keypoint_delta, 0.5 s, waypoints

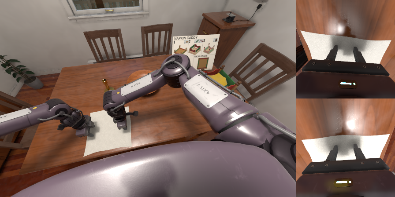R -153 642 225, 0 100 0, 20 0 -98, 50. L -357 643 182, 0 100 0, -20 0 98, 51. Base. Head -12 56. Camera 665, 0 83 56, 100 0 0

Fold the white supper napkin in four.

R500508500500501499500500499 L500509500499500499499500499 B500500500
